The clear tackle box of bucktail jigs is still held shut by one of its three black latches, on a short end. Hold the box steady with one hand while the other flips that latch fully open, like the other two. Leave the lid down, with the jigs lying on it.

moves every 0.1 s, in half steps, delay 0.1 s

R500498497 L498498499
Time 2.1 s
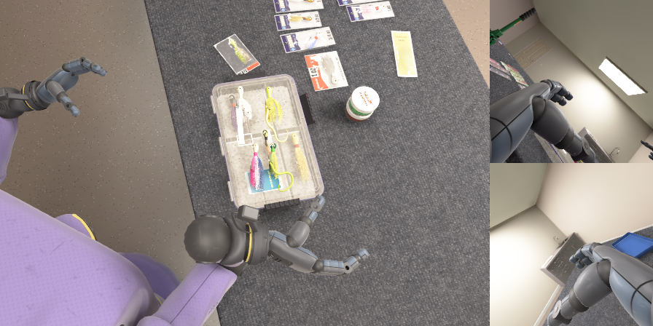C570 R542658286581511558558506418083t517489604i526592607m507592607e502727282 L426696365586482452456522413083t517511604i526408607m507408607e345756316

Rt509506502i500503499m500503499
Rt536528499i500511497m500511497
Rt551554486i500527488m500527488
Rt541574469i500528486m500528486
Rt505577459i500523485m500523485
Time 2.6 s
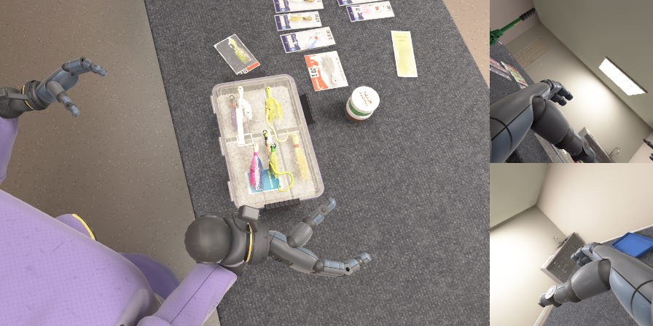C570 R542658286581511558558506418072t559521601i526609601m507609601e502727282 L426696365586482452456522413083t517511604i526408607m507408607e345756316

Rt484554469i500512490m500512490
Rt483526486i500508493m500508493
Rt490507498i500501500m500501500
Rt495501501i500481515m500481515
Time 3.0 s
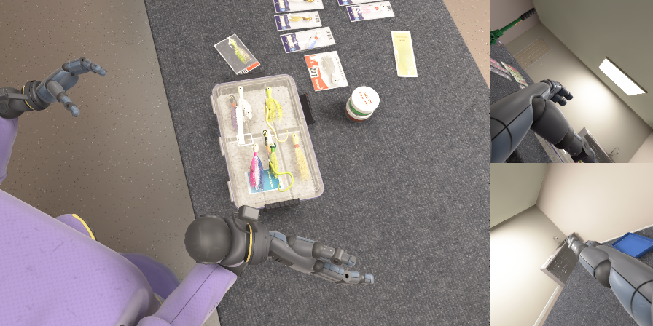C570 R542658286581511558558506418026t557584565i526626589m507626589e502727282 L426696365586482452456522413083t517511604i526408607m507408607e345756316

Rt494500502i500447526m500447526
Rt489500501i500425518m500425518
Rt494499501i500433505m500433505
Ri500459495m500459495
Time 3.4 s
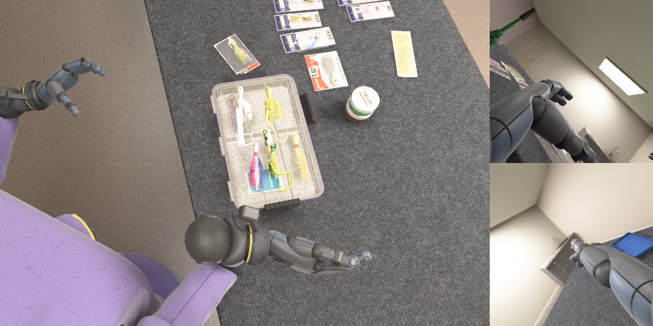C570 R542658286581511558558506418000t547586567i526570613m507570613e502727282 L426696365586482452456522413083t517511604i526408607m507408607e345756316

Rt499499500
Rt500499500i500493497m500493497
Lt500499500i500501500m500501500
R503492512498500496500t499499500 L504498495503500503500t500489501i500512500m500512500
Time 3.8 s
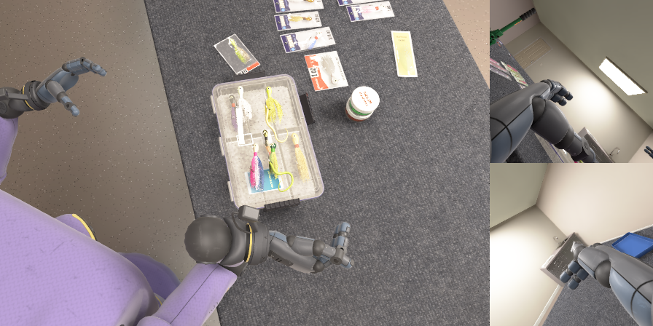C570 R542658286581511558558506418000t545585567i526542607m507542607e502727282 L426696365586482452456522413083t517511604i526408607m507408607e345756316

R508482535494500488500t499500500 L513500493507500503500
R516474557488500480500 L522502492511500506500t500485501i500512500m500512500
R525468571483498473500 L529506490515498510500t500489500i500511500m500511500
R527468578483496471500 L530506488518498512500t500494501i500504500m500502500
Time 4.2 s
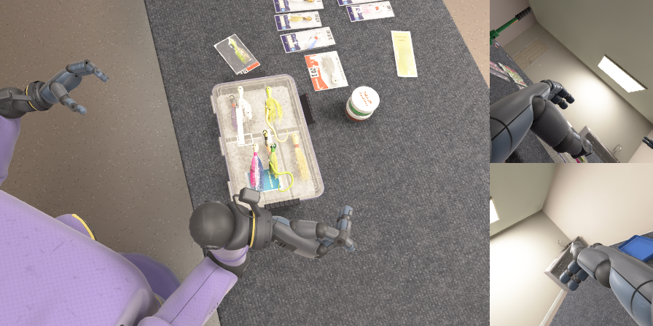C570 R545654296582506557557494418000t544584567i526541607m507541607e504728280 L430697364587488451455525414062t517498606i526421607m507421607e347756318

R527472575484496469500 L530506488517498511500t501484499i500511499m500506499
R526476573484494469500 L533508488517498511500t500495500i500503500m500501500
R527480568482492468500 L534508486517500511500t501485498i500511498m500505499
R526484560482492468500e535498466 L531508487517500511500t499505500i500501500m500501500
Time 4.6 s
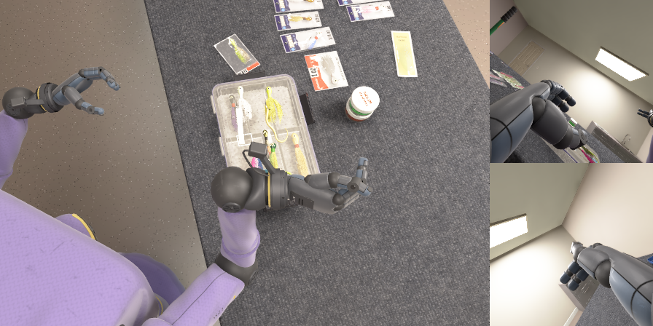C570 R551649311581496559556473422000t544584567i526541607m507541607e507728277 L436700362588501452454532417043t517486606i526428606m507428606e348755320

R523488554483490471500e536498465 L531508487520498511500
R524494547483488471500 L533508488520498511500i500498501m500498501
R522500543483488471500 L533508488517498511500
R519504533483486471500 L533508488517498511500t500502500i500499500m500499500e501486524
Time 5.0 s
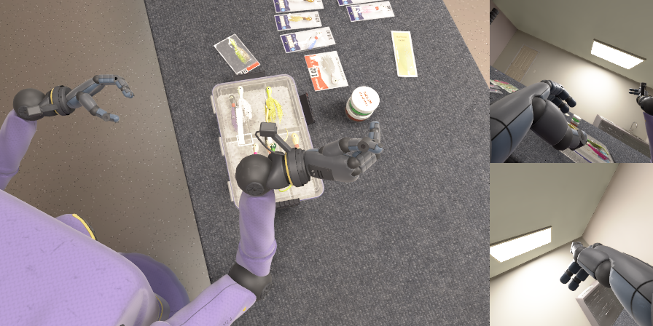C570 R556647324574487566552450431000t544584567i526541607m507541607e515728270 L444702360587515454452539422045t517490606i526429606m507429606e351754323

R516510528481484472500 L533508485518498509500e497484526
R515516523480482474500 L531508487518498509500
R515520517480480474500 L533510488517498511500
R511524509482480475500 L534510486517498511500
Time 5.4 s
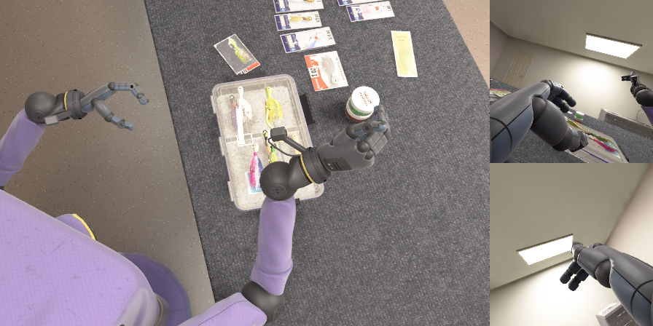C570 R561650332561482577546428448000t544584567i526541607m507541607e523728255 L452706357586529458449546427048t516491606i526428606m507428606e353751327

R506530505479480478500 L533510485518498509500e517490514
R504534501478478480500 L533508485518498509500e508486522
R503536497479478481500 L531510487518498509500e511484522
R499540492478478482500 L531510487518498509500
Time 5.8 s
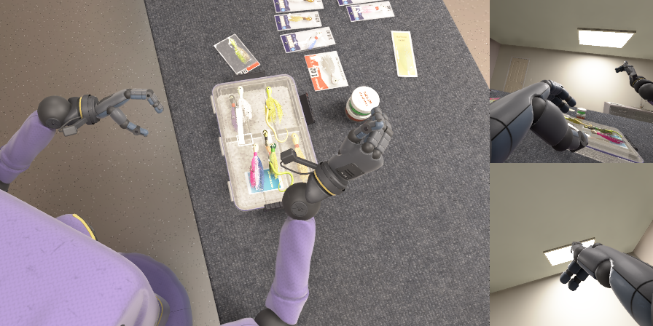C570 R562657334547486587540416465000t544584567i526541607m507541607e527728244 L459708355584540464447551432048t516491606i526428606m507428606e355749330

R496544489475478483500 L533510485518498509500e521490512
R494546488474478484500 L533510485518498509500e515484520
R493548487474478487500 L531512487518498509500e511480524
R490550484474478487500 L530512488518498509500e511478524
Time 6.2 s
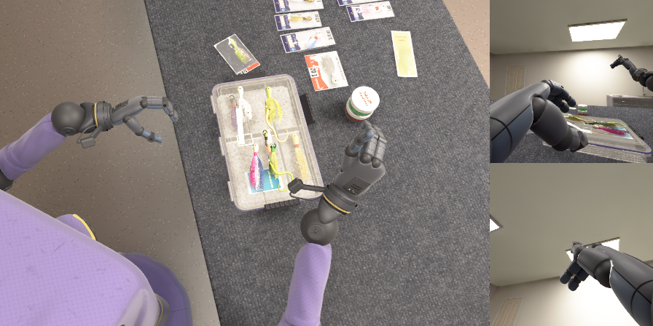C570 R562668333530498595533406487000t544584567i526541607m507541607e530726229 L467712352581550471444556439048t516491606i526428606m507428606e359747333

R487552482473478489500 L531512487518498509500e517482517
R484552482472478490500 L531512487518498509500e523486513
R481552482472480490500 L531512487518498509500e522484515
R480554484470480489500 L530512488518498509500e521484512
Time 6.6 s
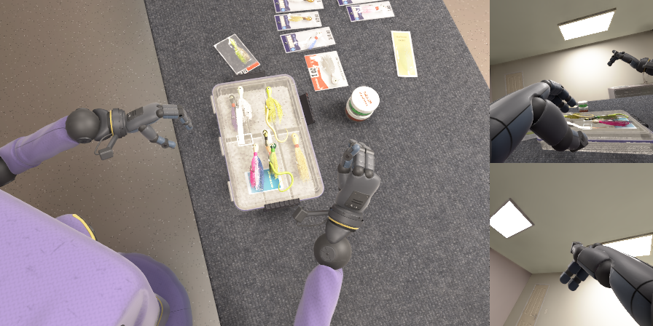C570 R559681329514516598525404512000t544584567i526541607m507541607e529725218 L474715349578560480440560446048t516491606i526428606m507428606e363743337

R478552482470480489500 L528512487519498508500e526490503
R477552484469480491500 L530512485519498508500
R476552486471482492500 L531512487518498509500
R473550486471482492500 L528512487517498508500
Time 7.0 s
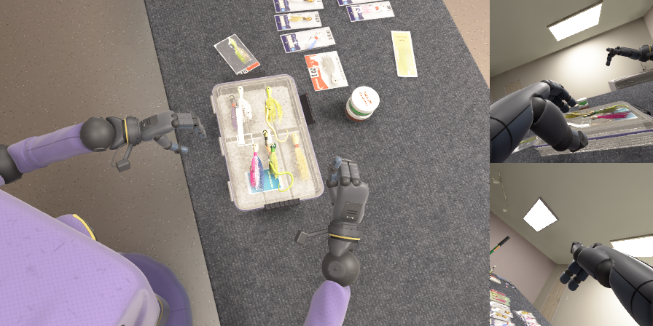C570 R554696325500540592513409539000t544584567i526541607m507541607e530721209 L483719347573568492436563455048t516491606i526428606m507428606e370740337

R472550487468482492500 L528514487518498507500
R470550489468484492500 L527512488519498508500
R469550491468484492500 L528512487519498508500
R468548492468484492500 L527514488519498508500
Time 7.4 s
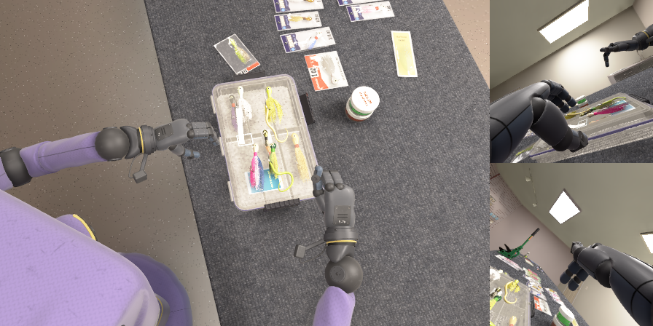C570 R549707323493558581503419558000t544584567i526541607m507541607e532715205 L489722345569572501433564462048t516491606i526428606m507428606e375740336

R468548495466484491500 L527514488518498509500
R468546495469484491500 L526514490517498508500
R470542496472486490500 L524514489518498507500e524488499
R473534496475490493500 L519510489515498507500e518482507
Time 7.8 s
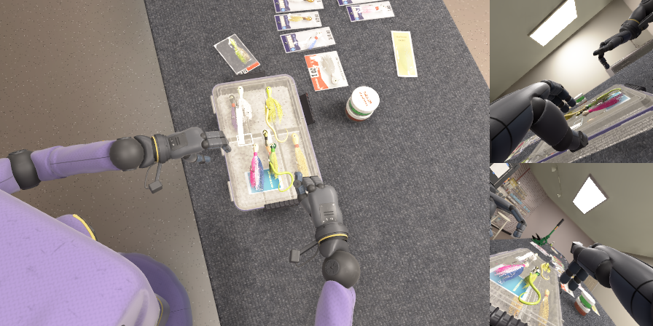C570 R543719321489577563489436576000t544584567i526541607m507541607e535706205 L495726343564576513430565470048t516491606i526428606m507428606e381738334

R478524498479492494500 L513506493512500504500e514482508
R486514499488494496500 L507502495506500502500e509488505
R493506499 L503500497e506496502
Le503498503
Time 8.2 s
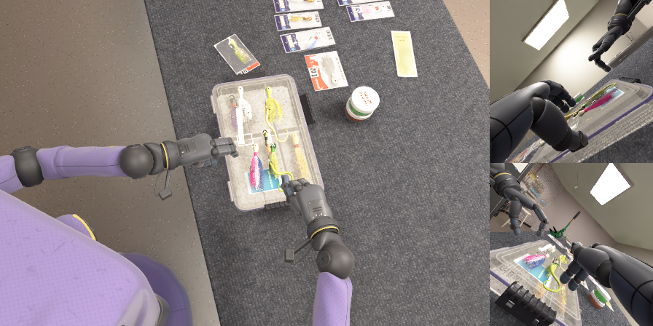C570 R539726320489586550481448584000t544584567i526541607m507541607e536703207 L499729342561577520427564476048t516491606i526428606m507428606e384735335

R497496497
R497494497500500500500
hold
L496496499
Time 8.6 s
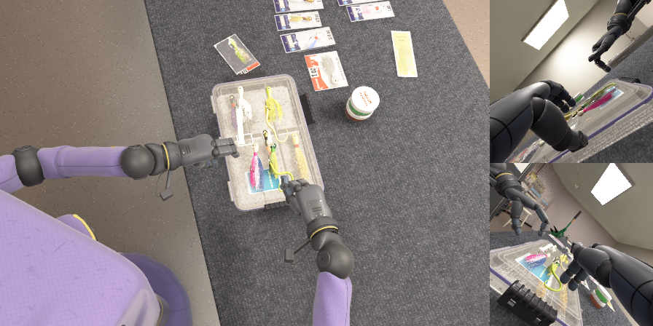C570 R539726320488586550481449584000t544584567i526541607m507541607e536703207 L499729341561577520427564475048t516491606i526428606m507428606e384735335

L493494499
hold
hold
hold
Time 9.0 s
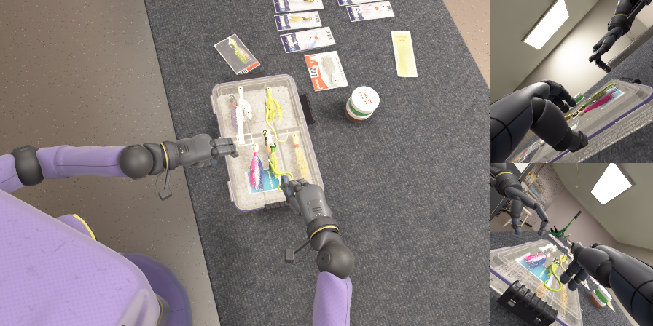C570 R539726320488586550481449584000t544584567i526541607m507541607e536703207 L499728341561577520427564475048t516491606i526428606m507428606e384735335

L503506497t500495500i500505500m500505500
L508520493
L511530493500502500500t500495500i500505500m500505500
L514532498t500496500i500505500m500505500
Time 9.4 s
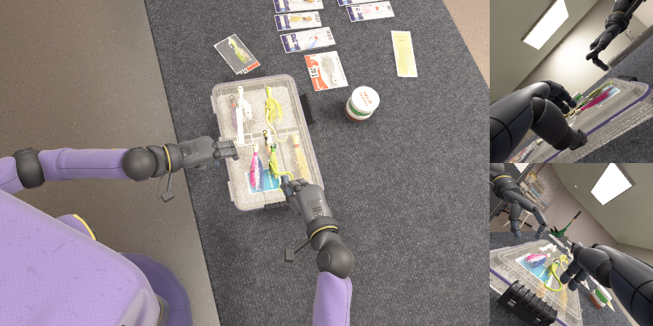C570 R539726320488586550481449584000t544584567i526541607m507541607e536703207 L501733341561577520427564476039t517487606i526432606m507432606e384737333

L512526502t500496500i500505500m500505500
L506520499t500496500i500505500m500505500
L501516498t500496500i500505500m500505500
L497512497t500496500i500505500m500505500
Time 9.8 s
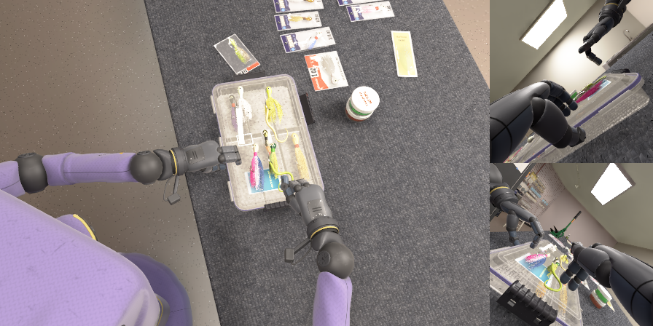C570 R539726320488586550481449584000t544584567i526541607m507541607e536703207 L503738341561577520427564476031t517484606i526437606m507437606e385738332

L496508499t500496500i500500501m500500501
L494508501t500495500i500499500m500499500
Lt500495500
L497506500t500494499i500506498m500504499
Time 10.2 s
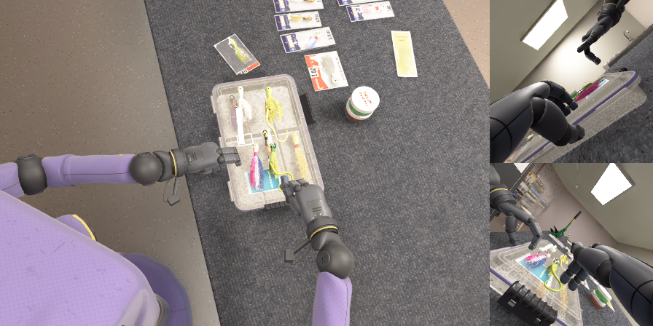C570 R539726320489586550481449584000t544584567i526541607m507541607e536703207 L502738341562576520428565476028t517480606i526436607m507436607e385738331

Li500508498m500506499
R491508495 L497506500
R483526489 L497510500
R483534486 L496514499
R491532492 L494518501
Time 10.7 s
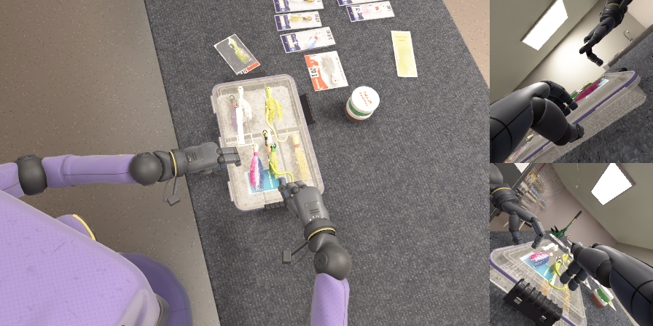C570 R537730319488586550481449584000t544584567i526541607m507541607e536703205 L502738341562576520428565476026t517479606i526437607m507437607e385739331

R497526497 L494518501t501496499
R498520496 L494520501
R498514496e500500500
R498510496 L496522499t500498499
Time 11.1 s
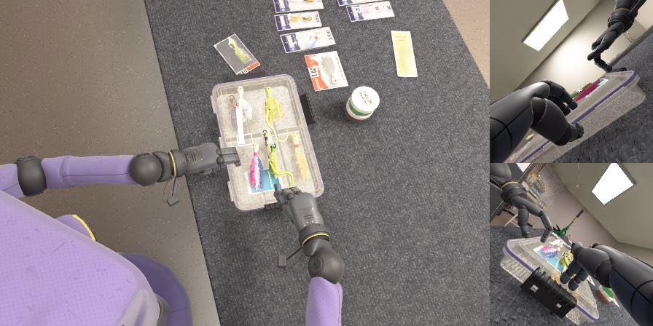C570 R536736318488586550481448584000t544584567i526541607m507541607e535705205 L502739341563575520429566477026t517477605i526436607m507436607e384739330

R501508493
R502508488 L496522499i500509498
R501508486 L496524499
R501510483
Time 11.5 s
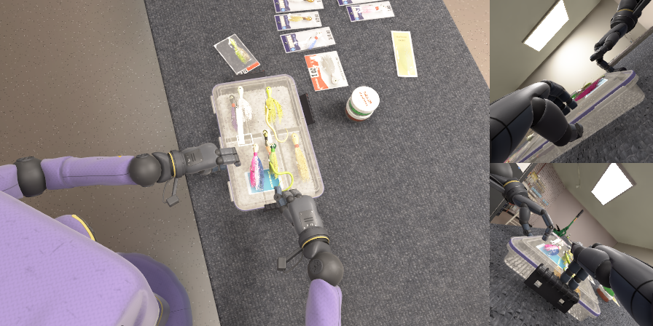C570 R536737317489585551481448583000t544584567i526543608m507543608e535705204 L502739341563575520429566477026t517477605i526435607m507435607e384739330

R502512481 Lt500498500i500509498m500507499
R502514478
R503518477 L496524502
R502520481i500494498m500494498
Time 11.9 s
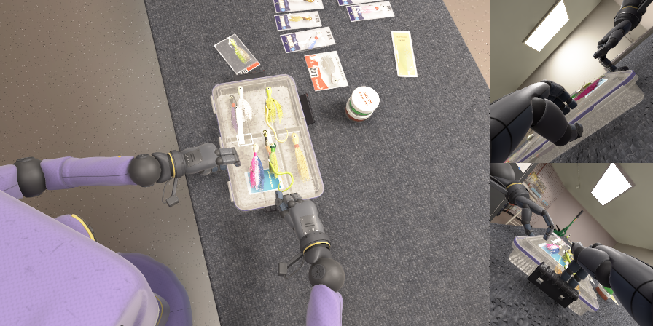C570 R537737314489585551481448583000t544584567i526544608m507544608e534703202 L502739341563575520429567477026t517476605i526434607m507434607e384740330

R500516487i500497499m500497499 L497524500
R502512488i500499500m500499500
R500508490
Ri500501500m500501500
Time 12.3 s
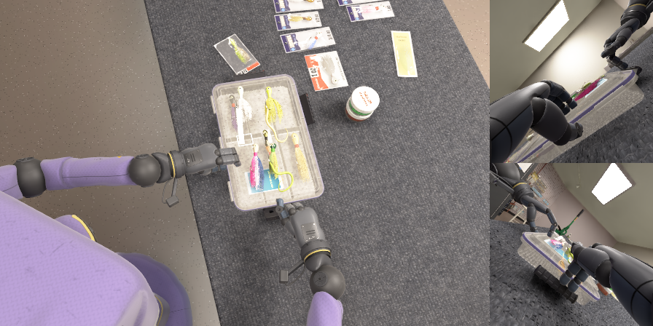C570 R538740311489585551481448583000t544584567i526538606m507538606e533704199 L502739341564574520429567477026t517476605i526434607m507434607e384740330

R498508496 L497526500
R498508496
Ri500499500m500499500
hold
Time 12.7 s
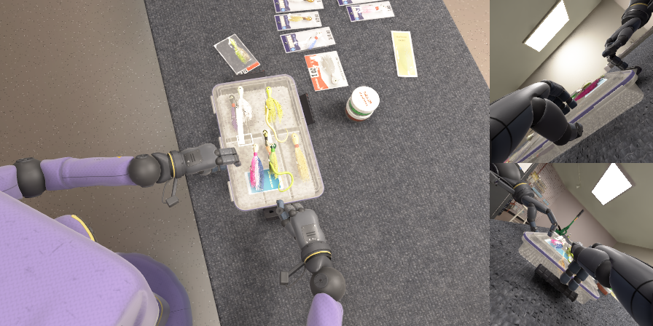C570 R538740310489585551481448583000t544584567i526541606m507541606e533704199 L502739340564574520429567477026t517476605i526434607m507434607e384740330

R497502495 L494518501i500505500m500504500e498494509
R496494492 L493504499t500501500i500499500m500499500e495484522
R497482488 L487490497t500502500i500498500m500498500e494482526
R497468482500502500500 L481476495t500505500i500496499m500496499e491486521
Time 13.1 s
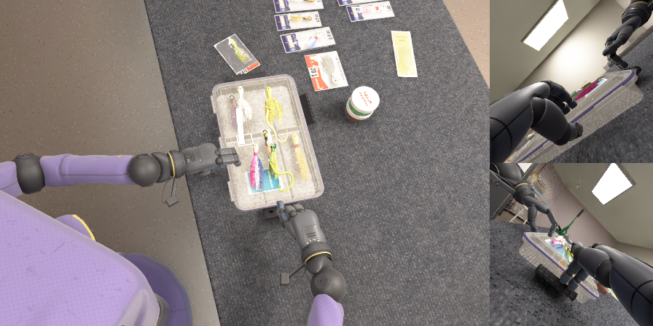C570 R538740309488586550482449584000t544584567i526541607m507541607e533703198 L501739340562576520428565476028t517476605i526432607m507432607e384739332

R496454476503502500500i500500499m500500499 L475458493t500514501i500491500m500491500e492486519
R499444469509500502500i500501500m500501500 L475442493t500519501i500488500m500488500e495482522
R503438467513500503500 L477432494t500517501i500492500m500492500e500476523
R504434470513500503500 L481422492t500511500e506470525
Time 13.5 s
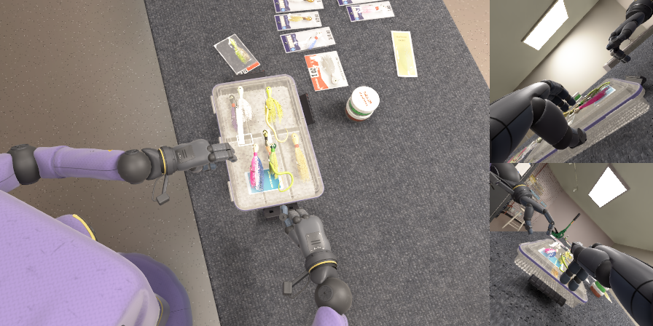C570 R539730304488583554483445582000t544584567i526540606m507540606e530702193 L497730339561577520427564476052t517490606i526423607m507423607e382736336

R500440477512498502500 L482424493e510470523
R500452484510500503500 L487440497e509474518
R499466492507500501500 L491460498t500502500
R497484497503500500500 Lt500501500
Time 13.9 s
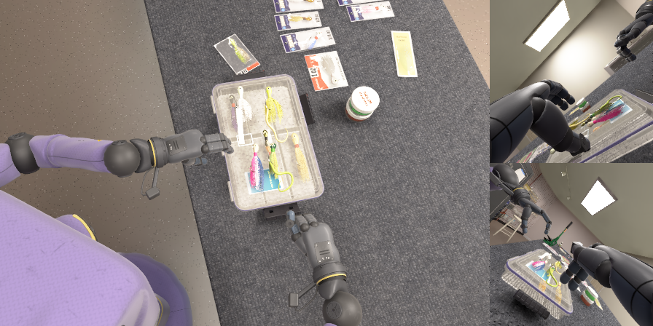C570 R540718300487578561484438577000t544584567i526540606m507540606e526707189 L494715338561577520427564476061t516497606i526421607m507421607e383730341

hold
hold
R497496497
hold
hold
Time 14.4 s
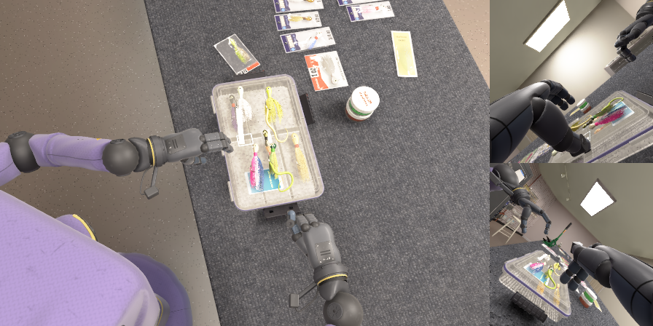C570 R540717300487578561484437576000t544584567i526540606m507540606e526708189 L494715338561577520427564476062t516498606i526421607m507421607e383729341

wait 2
R494496498
hold
R496496499
hold
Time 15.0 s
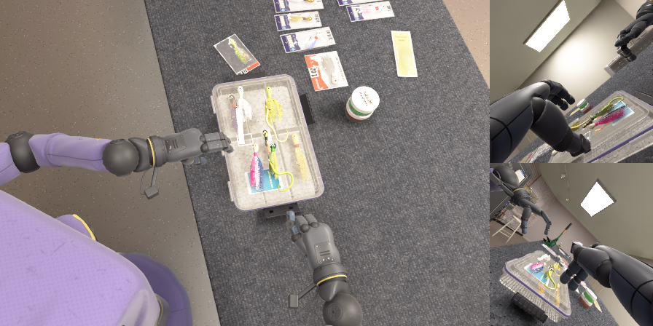C570 R539717300487578561484437576000t544584567i526540606m507540606e526708188 L494715338561577520427564476062t516498606i526421607m507421607e383729341

hold
hold
hold
hold
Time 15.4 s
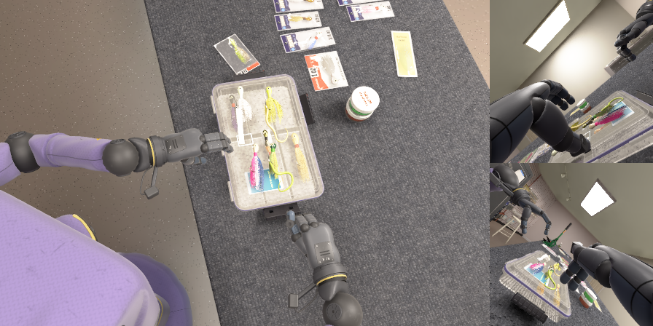C570 R539717300487578561484437576000t544584567i526540606m507540606e526708188 L494715338561577520427564476062t516498606i526421607m507421607e383729341

hold
hold
hold
hold
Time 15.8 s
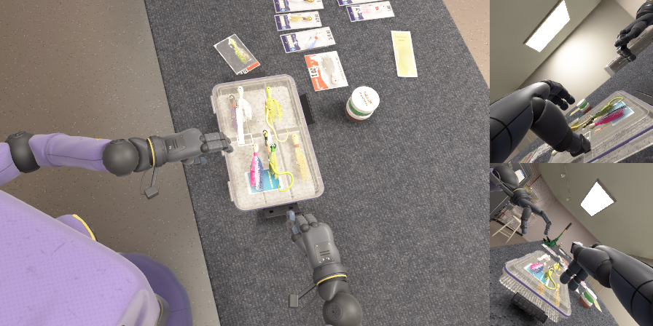C570 R539717300487578561484437576000t544584567i526540606m507540606e526708188 L494715338561577520427564476062t516498606i526421607m507421607e383729341

done
